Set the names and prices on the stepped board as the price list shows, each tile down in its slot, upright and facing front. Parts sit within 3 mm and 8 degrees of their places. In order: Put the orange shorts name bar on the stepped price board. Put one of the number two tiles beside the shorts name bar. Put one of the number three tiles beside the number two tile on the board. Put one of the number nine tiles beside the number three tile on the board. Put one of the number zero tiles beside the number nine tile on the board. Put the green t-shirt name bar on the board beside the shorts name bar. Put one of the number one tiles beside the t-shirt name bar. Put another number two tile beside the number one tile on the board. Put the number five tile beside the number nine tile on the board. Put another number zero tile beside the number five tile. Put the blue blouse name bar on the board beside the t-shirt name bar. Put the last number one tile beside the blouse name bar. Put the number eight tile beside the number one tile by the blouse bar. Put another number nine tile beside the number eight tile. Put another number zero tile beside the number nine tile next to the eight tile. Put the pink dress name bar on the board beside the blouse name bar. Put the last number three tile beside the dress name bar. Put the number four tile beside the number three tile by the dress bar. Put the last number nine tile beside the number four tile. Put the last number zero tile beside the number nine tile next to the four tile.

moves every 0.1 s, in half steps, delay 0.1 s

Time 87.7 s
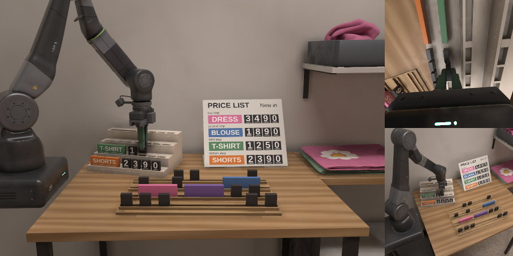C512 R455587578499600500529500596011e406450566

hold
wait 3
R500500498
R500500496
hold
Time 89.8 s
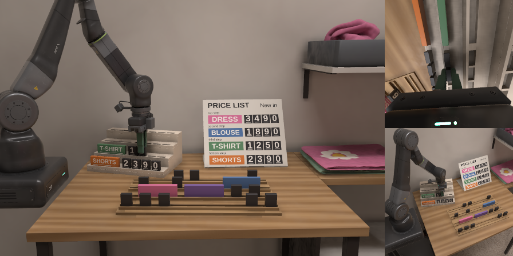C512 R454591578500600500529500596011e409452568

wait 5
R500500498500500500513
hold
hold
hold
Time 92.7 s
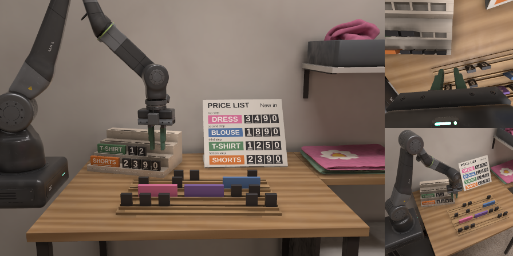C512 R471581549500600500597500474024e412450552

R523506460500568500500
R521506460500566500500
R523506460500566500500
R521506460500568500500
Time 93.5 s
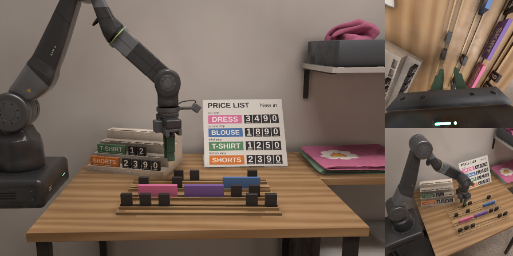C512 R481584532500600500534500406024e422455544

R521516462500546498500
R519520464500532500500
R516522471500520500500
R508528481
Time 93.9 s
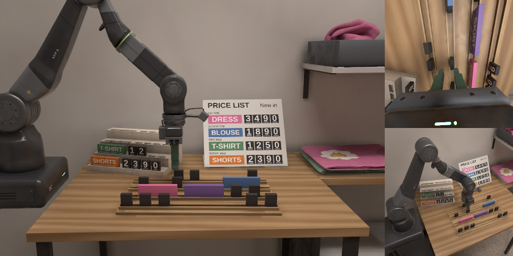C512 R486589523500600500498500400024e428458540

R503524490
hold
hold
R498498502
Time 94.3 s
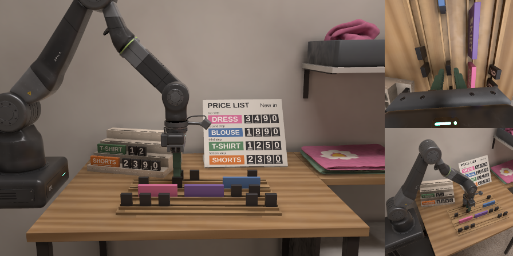C512 R487593521500600500496500400024e432462538

hold
hold
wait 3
R498516502
R496534502
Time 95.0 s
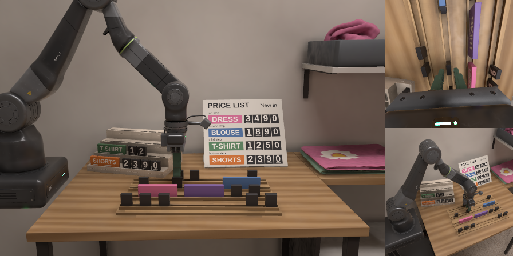C512 R487593522500600500496500400024e432461539

R496534500
R498522500500500498476
R498510500
hold
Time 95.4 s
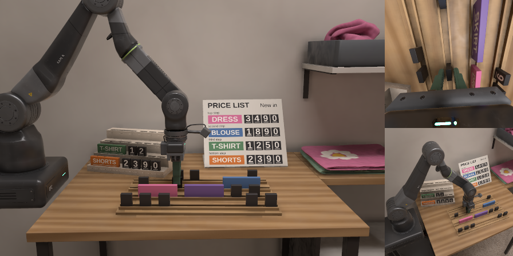C512 R487600522500600500496500400024e436465539

hold
hold
hold
R498496500
R498480500
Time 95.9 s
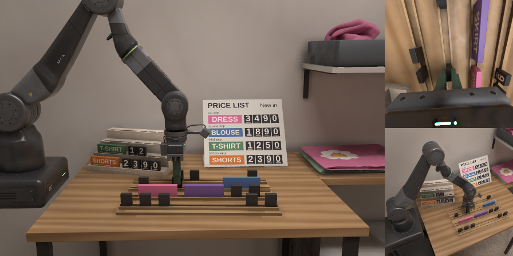C512 R487600522500600500496500400011e436465539

R498464500500498500500
R496456504500490500500
R493456511500478500500
R490462521500464500500
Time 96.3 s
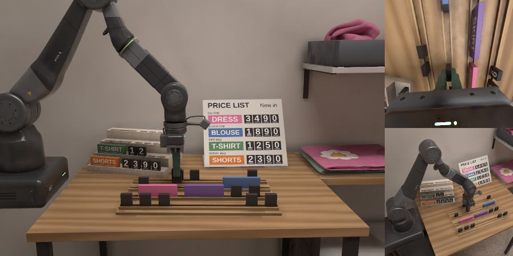C512 R487593522500600500499500400011e432461539

R486468529500450500500
R485474533500440500500
R483478538500434500500
R481480538500434500500
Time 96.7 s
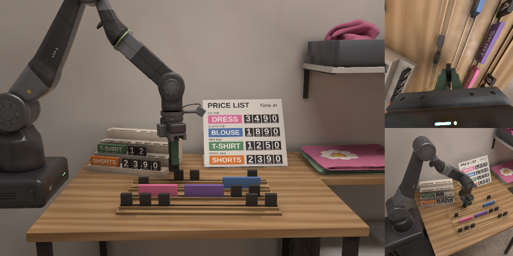C512 R484586529500600500540500408011e426457542

R481482540500434500500
R481486540500432500500
R481488542500432500500
R479490542500432500500
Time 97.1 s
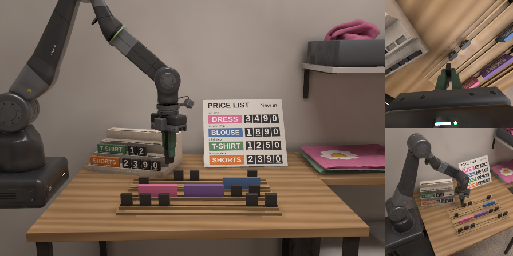C512 R481583536500600500575500434011e421454546

R481490540500432500500
R481490540500432500500
R479492542500434500500
R479494542500434500500
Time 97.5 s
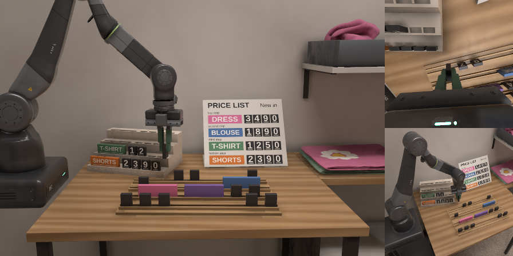C512 R476581546500600500599500486011e417452550

R481494542500432500500
R479496542500432500500
R479496540500432500500
R479498540500432500500
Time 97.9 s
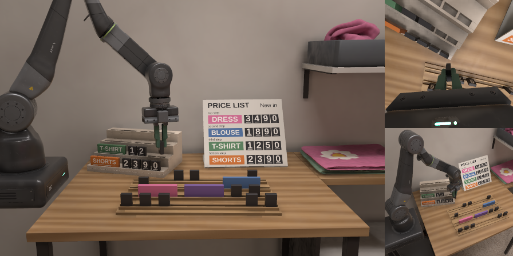C512 R472580556500600500593500536011e413450554

R481500542502432500500
R481502542502432500500
R479502540500434500500
R479504540500440500500
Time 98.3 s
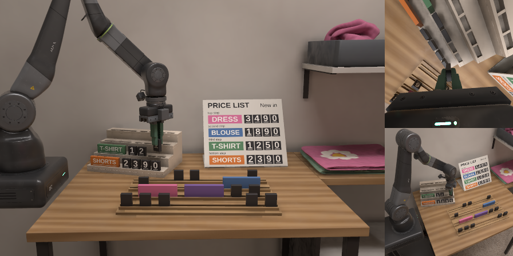C512 R468580564500600500563500577011e410450558

R481508540500448500500
R483514538502460500500
R485520533502474500500
R490522521500488500500
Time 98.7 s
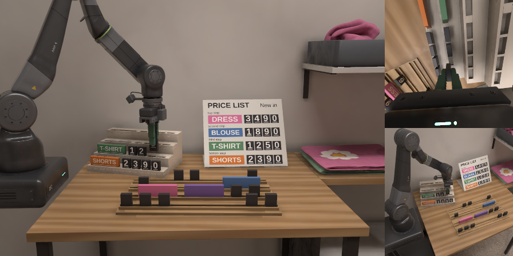C512 R465582572500600500535500594011e409450562

R495522508500496500500
R496512502
hold
R498498498
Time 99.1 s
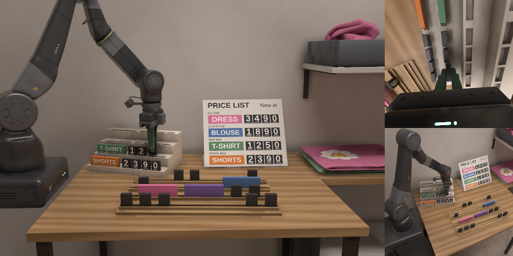C512 R464587575500600500529500596011e411452565

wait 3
R500500498
hold
hold
R498498498
hold
hold
R496500498
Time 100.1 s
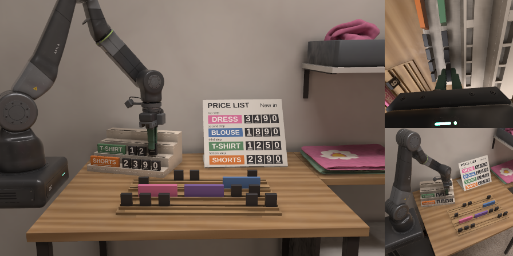C512 R464587575500600500529500596011e412452565

R492500501
R490502501
R492506501
R496510498
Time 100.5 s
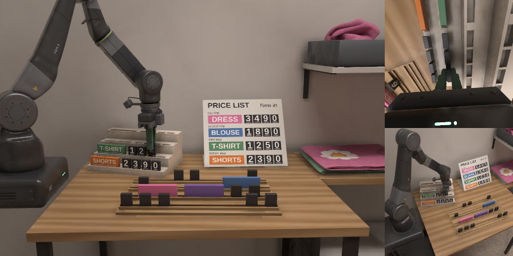C512 R463587575500600500529500596011e411452565

R498510498
R500510498
R498512500
R498510500
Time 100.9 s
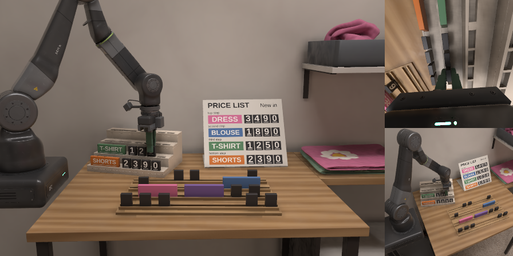C512 R463590575500600500529500596011e413453566

hold
hold
R498498498
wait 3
R498500500500500500513
hold
hold
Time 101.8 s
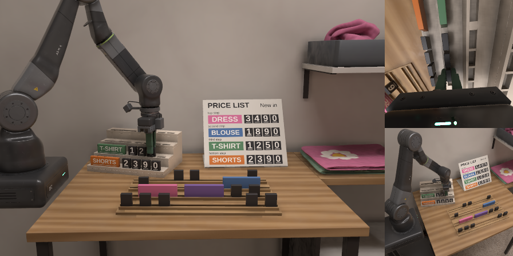C512 R463591575500600500529500596011e414454567

hold
hold
hold
R500490498
R500472498
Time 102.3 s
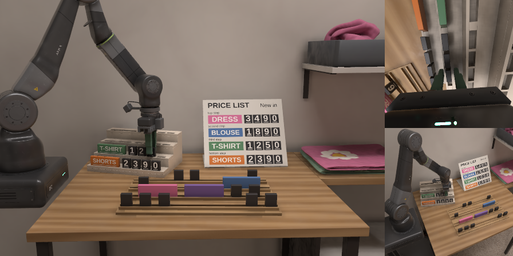C512 R462591575500600500529500596024e414454567

R502460496500504500500
R507462489500514500500
R515470483500526500500
R522480476500540500500
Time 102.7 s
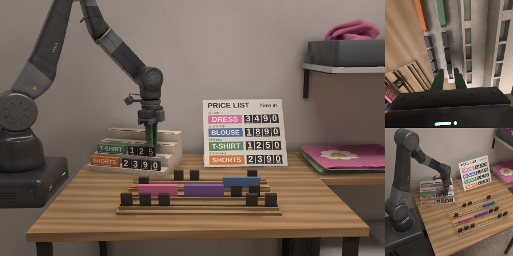C512 R463584574500600500534500594024e410451564

R524488472500552500500
R526492472500562500500
R526494472500566500500
R526496472500568500500
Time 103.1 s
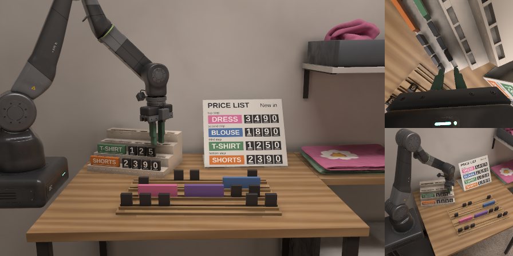C512 R470581568500600500570500571024e411450560

R526496472500568500500
R526498472500568500500
R526500472500568498500
R526500472498568498500
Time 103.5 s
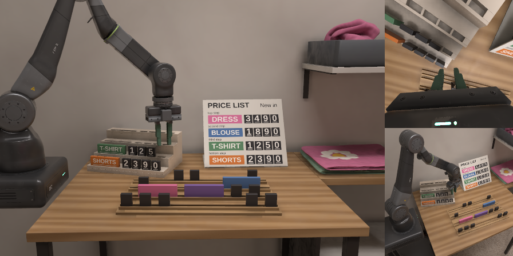C512 R476581562500600501596500527024e414452558

R526500472500568500500
R526502472500566500500
R526504470500566500500
R526504472500568500500
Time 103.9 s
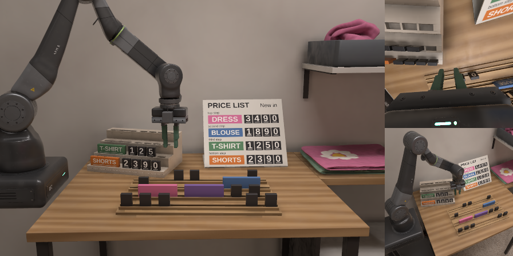C512 R481581557500600500599500483024e418454555

R526504472500568500500
R526504472500568500500
R524506472500568500500
R524506474500568498500
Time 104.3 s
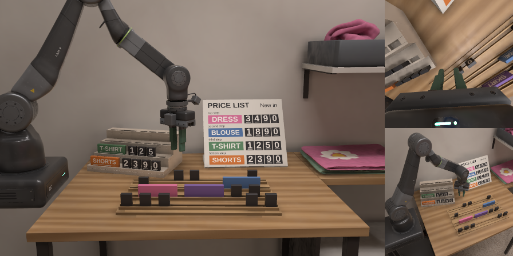C512 R488582550500600500573500432024e423456553

R526508474500568498500
R526508474500568500500
R524510472500564500500
R524512474500558500500
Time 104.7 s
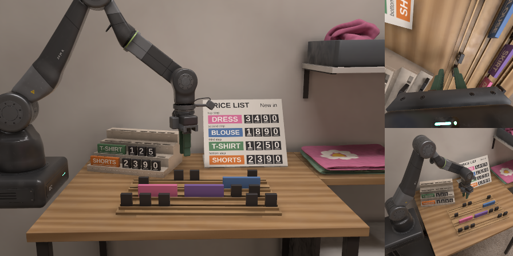C512 R493584545500600500537500407024e428459550

R522516474500550500500
R522518476500536500500
R518522478500522498500
R513526485
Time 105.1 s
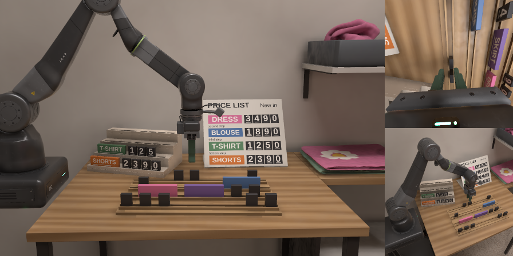C512 R499588539500600500499500400024e433463548

R505526492
R502514498500500500500
hold
hold
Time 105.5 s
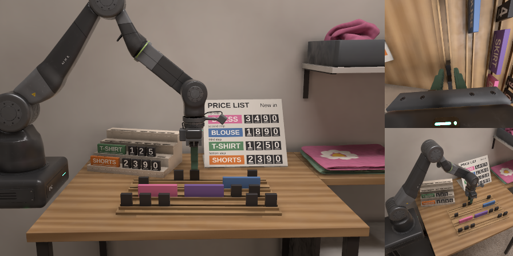C512 R500593537500600500496500400024e437466547

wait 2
R498518500
R498534500
R498534500
R498522500500500500476
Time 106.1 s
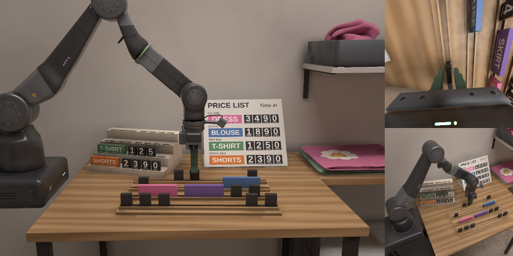C512 R500597538500600500496500400024e439468547

R498510500
R498502500
hold
hold
